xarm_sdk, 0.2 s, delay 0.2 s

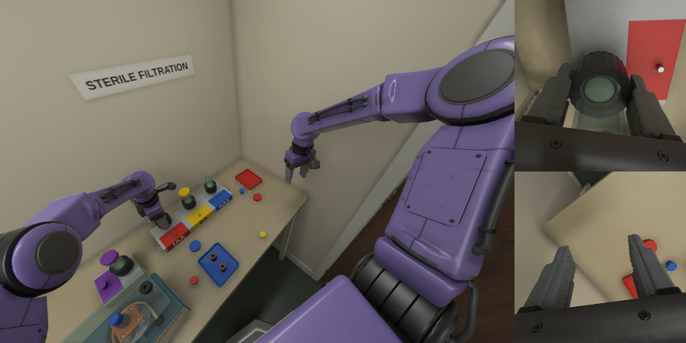R 452 -400 231, 0 0 -100, 8 100 0, 56. L 632 106 79, 0 0 -100, -99 -12 0, 55. Base. Camera 122 -41 696, 63 -36 -69, -50 -87 0
right.set_servo_cartesian([451.6, -399.5, 231.1, 179.8, 0.0, 175.4])
right.set_gripper_position(505)
left.set_servo_cartesian([632.1, 105.6, 78.6, 179.8, -0.1, -82.9])
left.set_gripper_position(497)
base.move(0.0, 0.0, 0.0)

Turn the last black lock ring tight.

right.set_servo_cartesian([451.1, -399.6, 231.2, 179.8, 0.0, 175.4])
left.set_servo_cartesian([632.3, 105.4, 79.4, 179.8, 0.0, -143.8])
left.set_gripper_position(443)
base.move(-0.1, 0.0, 0.0)
